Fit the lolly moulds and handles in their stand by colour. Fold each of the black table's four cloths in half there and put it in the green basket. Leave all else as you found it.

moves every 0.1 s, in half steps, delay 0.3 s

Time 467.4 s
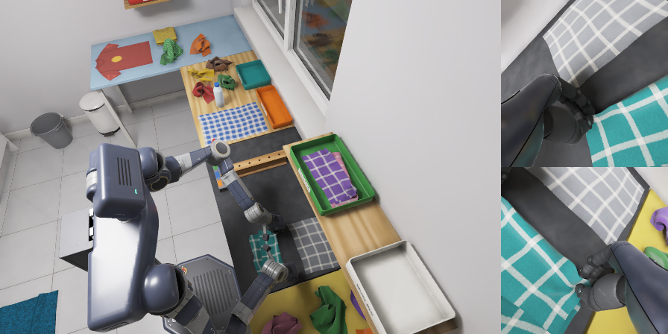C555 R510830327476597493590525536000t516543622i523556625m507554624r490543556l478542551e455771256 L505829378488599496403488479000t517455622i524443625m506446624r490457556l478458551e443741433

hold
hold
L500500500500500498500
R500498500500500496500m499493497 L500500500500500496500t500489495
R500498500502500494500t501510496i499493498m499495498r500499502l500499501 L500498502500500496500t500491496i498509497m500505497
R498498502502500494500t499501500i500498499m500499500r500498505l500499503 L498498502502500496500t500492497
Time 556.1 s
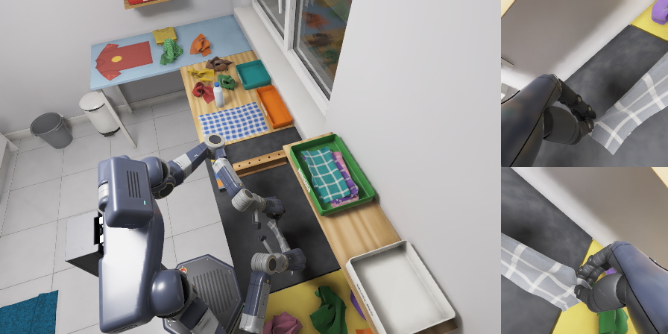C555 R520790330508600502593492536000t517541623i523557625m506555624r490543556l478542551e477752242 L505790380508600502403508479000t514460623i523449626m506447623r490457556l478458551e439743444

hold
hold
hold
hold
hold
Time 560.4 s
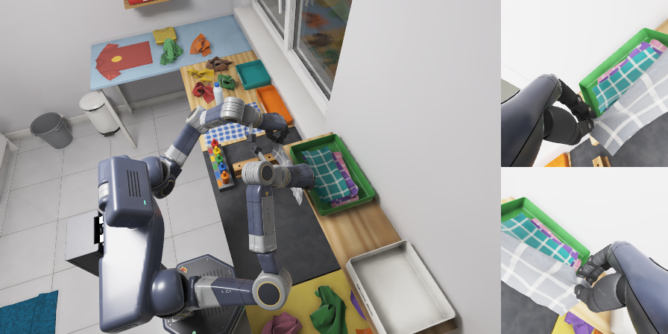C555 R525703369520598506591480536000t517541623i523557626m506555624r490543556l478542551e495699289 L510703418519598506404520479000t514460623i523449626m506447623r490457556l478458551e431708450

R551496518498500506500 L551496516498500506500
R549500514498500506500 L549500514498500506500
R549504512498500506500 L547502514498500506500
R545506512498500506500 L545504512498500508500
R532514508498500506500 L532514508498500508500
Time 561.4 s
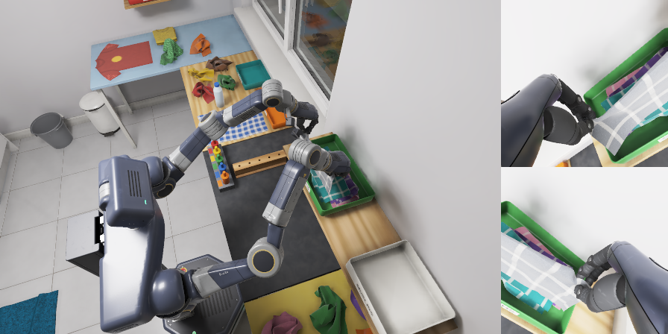C555 R551704378507600502593492537000t517541623i523557626m506555624r490543556l478542551e492696308 L535704427508600502403508479000t514460623i523449626m506447623r490457556l478458551e445703437

hold
R498500496 L498498496
R498500496
hold
L498496496
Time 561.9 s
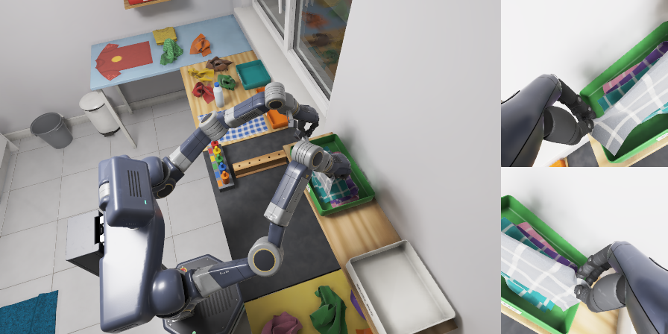C555 R551707379506600501593494537000t517541623i523557626m506555624r490543556l478542551e492698308 L536708428505600501402506479000t514460623i523449626m506447623r490457556l478458551e445703437

hold
hold
hold
hold
hold
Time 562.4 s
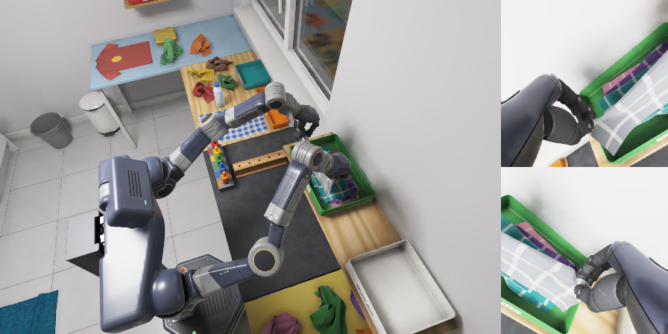C555 R551707378506600501593494537000t517541623i523557626m506555624r490543556l478542551e492698308 L536707427505600501402506479000t514460623i523449626m506447623r490457556l478458551e446703437

hold
hold
hold
hold
hold
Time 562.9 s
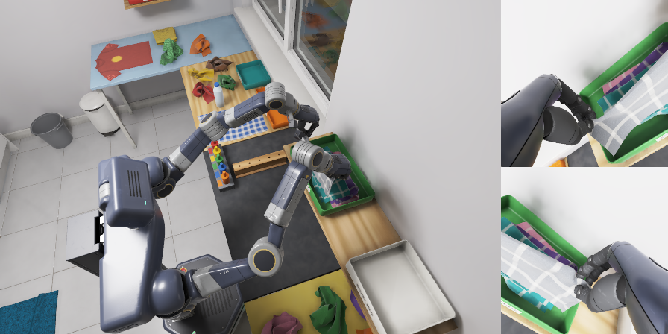C555 R551707378506600501593494537000t517541623i523557626m506555624r490543556l478542551e492698308 L536707427505600501402506479000t514460623i523449626m506447623r490457556l478458551e446703437

hold
hold
hold
L498498496
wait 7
R498510496 L498510498
R498520496 L500520498
R500526498500500502500 L502526500
R502526500 L506526500
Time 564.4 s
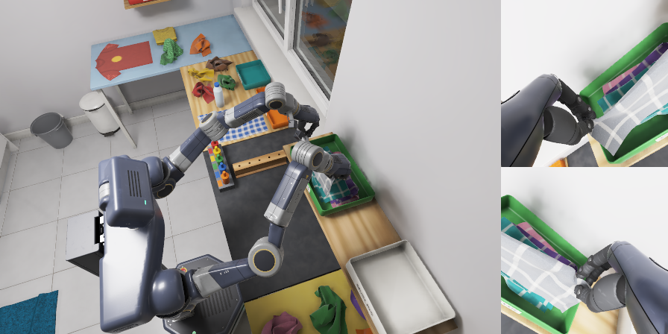C555 R551707378506600501593494537000t517541623i523557626m506555624r490543556l478542551e492698308 L536707427505600501402506479000t514460623i523449626m506447624r490457556l478458551e446703437

R506526502 L510524504500500502500
R512524501500500502500 L514522503
R514524501 L518524503500500502500
R514524503 L518524503
R516522503 L518524505500500502500
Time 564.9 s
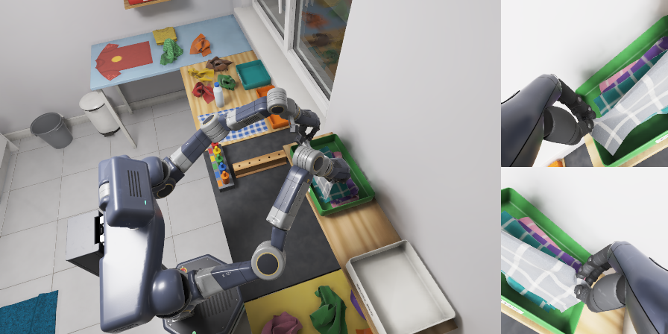C555 R552714379505600501593495537000t517541623i523557626m506555624r490543556l478542551e494702307 L538714428505600501402505479000t514460623i523449626m506447624r490457556l478458551e446707438

R516522503500500502500 L518522505
R516524503 L518522503
R516524503 L516522505500500500500
R516522503 L518522505
R516520503500500500500 L518522503500500502500
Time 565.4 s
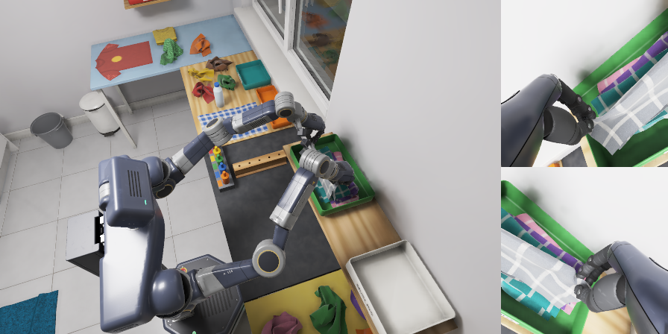C555 R558721380502600501593498537000t517541623i523557625m506555624r490543556l478542551e494706310 L544721430503600501402503479000t514460623i523449626m506447624r490457556l478458551e450710434

R514522501 L516520503
R514522501 L516520503
R514520501 L514520503
R514518503 L514520501
R512518503 L514520503
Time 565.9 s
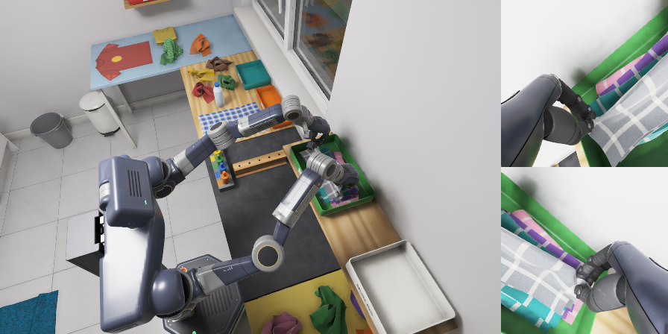C555 R562727382502600501593498537000t517541623i523557625m506555624r490543556l478542551e493707313 L549727431501600501402501479000t514460623i523449626m506447624r490457556l478458551e453711431

R512518503 L514518503
R510516502 L512516501500500498500
R510514500m500493496 L510514502
R508514500500502498500 L508512502
R506514500 L508512502500500498500
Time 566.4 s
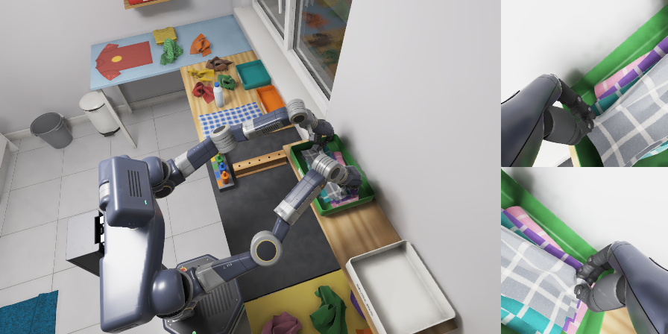C555 R567733383502600501593498537000t517541623i523557625m506555624r490543556l478542551e491708318 L554733433501600501402501479000t514460623i523449626m506447624r490457556l478458551e455713428

R506514500500500498500 L508512502
R506512500502500498500 L508512502502500498500
R502506498 L504506500
hold
L496498496
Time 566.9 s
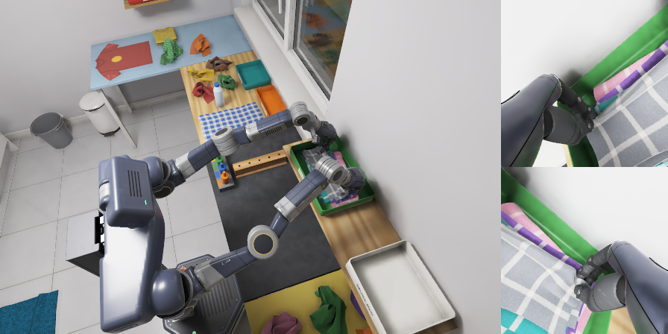C555 R571737384503600500593497537000t517541623i523557626m506555624r490543556l478542551e489708323 L557737434502600500402502479000t514460623i523449626m506447624r490457556l478458551e457714425

hold
hold
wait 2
L494500496
hold
hold
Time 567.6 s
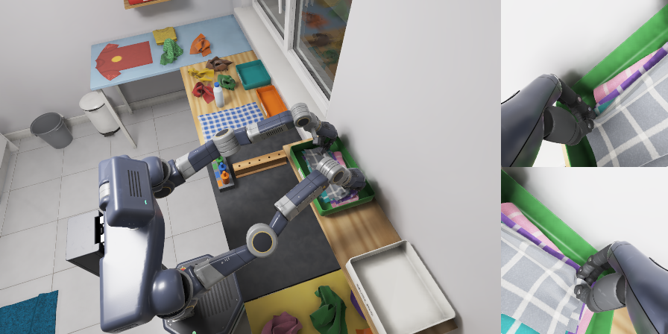C555 R572738385503600501593497537000t517541623i523557626m506555624r490543556l478542551e488708324 L558738434503600501402503479000t514460623i523449626m506447624r490457556l478458551e457714425

L496498498
hold
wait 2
R496498496500500496500t500514494m500493497 L498498498500498496500
R496498496502500494500t500513495i499490496m500494497 L498498498502500492500t502490496i499507497m500502499r500502502l500501501
R496500496504500492500t500509497i499493497m500496498r500499502l500499501 L498500498504500492500t501499500i501495501m500498501r500502504l501502505
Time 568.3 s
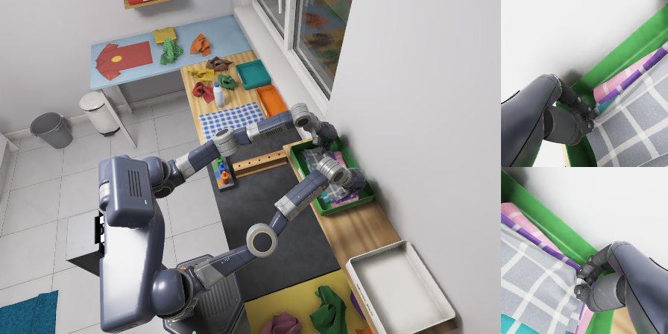C555 R572738385503600501593497537000t517541623i523557626m506555624r490543556l478542551e488708324 L558738434503600501402503479000t514460623i523449626m506447624r490457556l478458551e457714425

R498500496504500492500t499500500i500498499m500501500r500496504l500499503 L498498498504500492500t501504501i501491501m501495502r500502509e493506514
R500498496502500492500t498494501i500502500m500504501r500498508l501497506 L498498496502500492500t501507501i500491499m501494501r500501508l501501507
R498500498502500492500t498491501i500505500m500506501r500499507l501498507e507502488 L498498498502500492500i500494499m501495501
R498500500504500492500t498490501m500506500r500500505 L498498498502500492500t500505500i500496499m500496500
R498498498504500492500t499494501i500505500m500504500 L498496498502500492500t500504500i500497500m500497500l500500501
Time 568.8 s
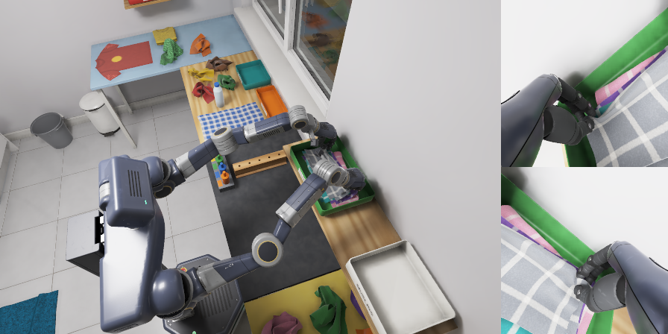C555 R572737385510599503593490537001t517541623i524557625m507556625r490540559l478541553e492712317 L559738434510599503403510479002t515461624i524444627m506444625r490459562l479460555e455717429

R498498496504498494500r500500502 L500498496504500492500m500497500
R500498498504498494500t500498500i500503500m500503500r500500501 L500498498504500492500t500504500i500497500m500496500
R500498498502500492500 L500496498502500492500
R498494498502500492500t500497500i500503500m500503500 L498494498502500492500t500503500i500497500m500497500
R496482496502500494500 L496484498502500494500
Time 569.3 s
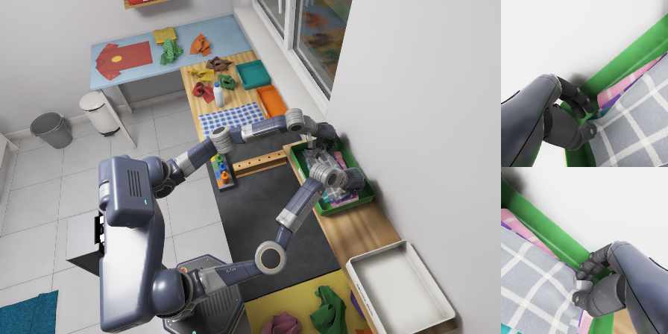C555 R573737385517598505591483537017t515531625i524563625m507562625r490540566l479539559e495714312 L560738434517598505404518479016t515469624i524438625m507438625r490459566l479461559e452720433

R492470496502500496500t500498500i500502500m500502500 L492472496502500496500t500502500i500498500m500498500
R486462495 L486462493
R478462491 L476462491
R465466488500500502500 L461464486500500502500
R457470484498500504500 L451470484498500506500e485482517
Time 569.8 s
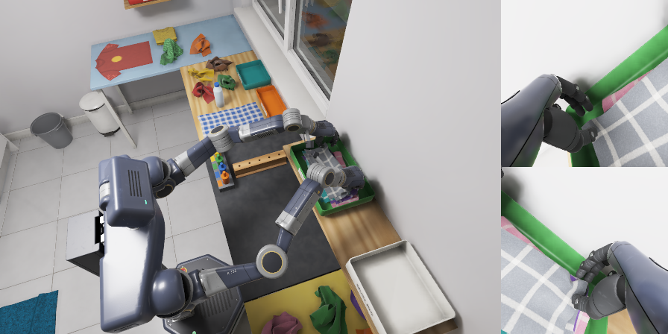C555 R573733385522597507590477536023t515528624i524566625m507566625r490540566l479539559e496714309 L559734434523597507405523480023t515472624i524434625m507434625r490459566l479461559e451720435

R453472482498500506500 L447472483498500506500
R453474482498500506500 L447474483498500506500
R459478486498500506500 L455476484498500506500
R467482490e500486492 L465482488498500506500
R482490493 L480490491
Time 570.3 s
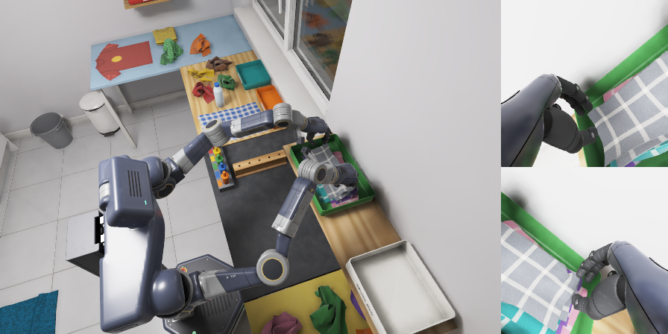C555 R563725382519598506591480536024t515527624i524567625m507567625r490540566l479539559e496711304 L548725431520598506404521479024t515473624i524434625m507433625r490459566l479461559e446717440

R494496496500500502500
hold
hold
hold
hold
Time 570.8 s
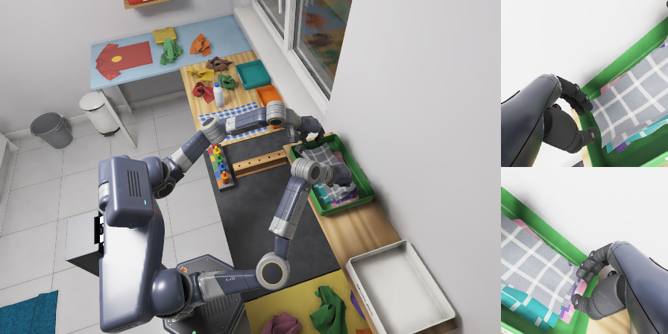C555 R558722381517598505591483537024t515527624i524567625m507567625r490540566l479539559e497708301 L542722429517598505404517479024t515473624i524434625m507433625r490459566l479461559e443715442

R498498494
hold
hold
hold
R504516500502500494500t500499500i500501500m500501500 L504514500502500494500t500501500i500499500m500499500
R512534503503500488500t500498500i500502500m500502500 L510532502503500488500t500502500i500498500m500498500
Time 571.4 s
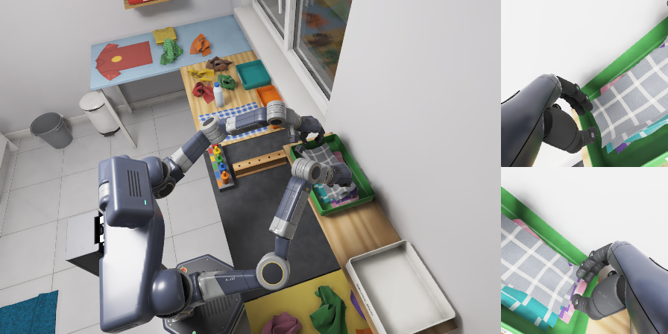C555 R558722380517598505591483537024t515527624i524567625m507567625r490540566l479539559e497708301 L542722429516599505404517479024t515473624i524434625m507433625r490459566l479461559e443715442

R518546505505500486500 L516546503505500486500
R522550507505500486500t501497500i500502500m500502500 L518548503505500484500t500503500i500497500m500498500
R522552505505500484500 L518550501505500484500i500498500
R518548505505500484500i500501500e503532488 L516546501505500484500e488540507
R512538501504500490500 L508536500504500490500e492526504
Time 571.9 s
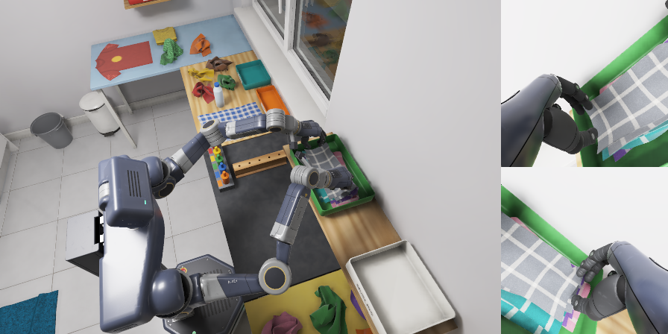C555 R562729382525597508590474536028t514526624i524568625m507569625r490540566l479539559e498713299 L546730430525597508406526480028t515474624i524432625m507432625r490459566l479461559e442721444

R504526500502500496500 L502526498502500494500e494520502
R498518500 L500518498
R498514498500500498500 L498514498
L498506498
hold
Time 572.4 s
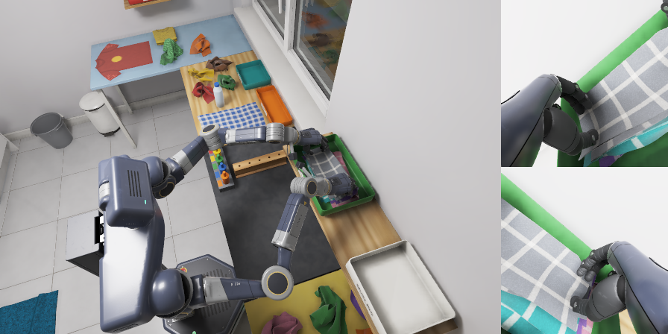C555 R566741383534594510587465535030t515524624i524569625m507570625r490540566l479539559e499721296 L549741430534593511409536481031t515476624i524430625m507431625r490459566l479461559e439731446

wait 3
Rt500498501 Lt500500501
L500500500
hold
hold
R500504498
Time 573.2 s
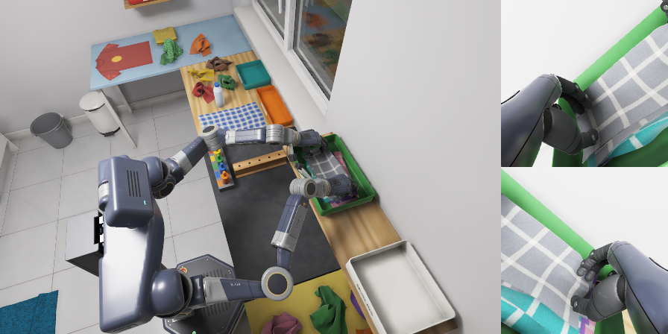C555 R566741383535593510586464535030t515525624i524569625m507570625r490540566l479539559e499722296 L549741430534593511409536481030t515476624i524430625m507431625r490459566l479461559e439732446

hold
Rt500497500 L500500498t500501500
R504502496 L500500496
R506502496 L498500492t501501499
R508502494t499497500 L498500490
R508502494 L498500490
R508502492 L498500490500500498500
R508502492500500498500 L498500490
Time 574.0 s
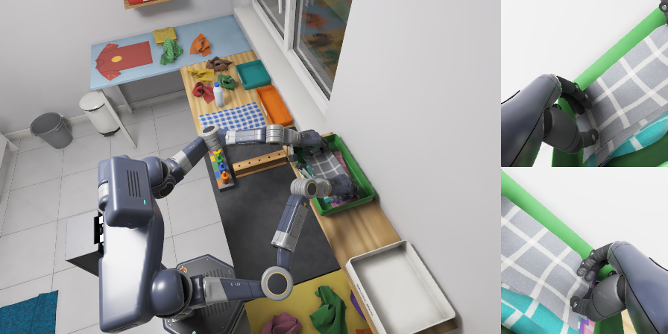C555 R567741383534593510586464535031t516523624i524569625m507570625r490540566l479539559e499722296 L549741430534593511409536481030t515476624i524430625m507431625r490459566l479461559e439732446

R508502492 L496500490
R508502492 L496500490
R510502492t499499500 L498500490t500502501
R510502494t499499501 L498500490
R508500494502500498500t499500501 L498500490500500498500
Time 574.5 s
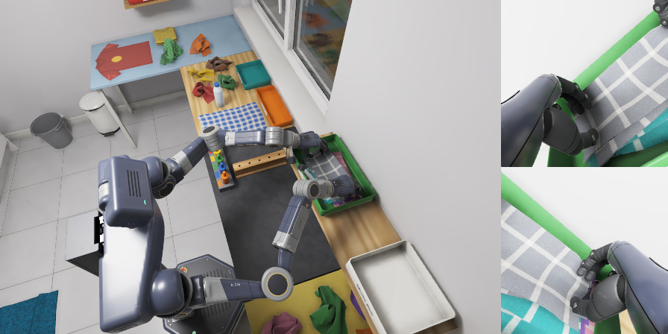C555 R569741382535593510586463535031t515523624i524569625m507570625r490540566l479539559e499722295 L549741428535593511409537481030t515476624i524430625m507431625r490459566l479461559e439732446

R506500494 L498500490
R504502494t499500500
L498500496
Lt501502501
hold
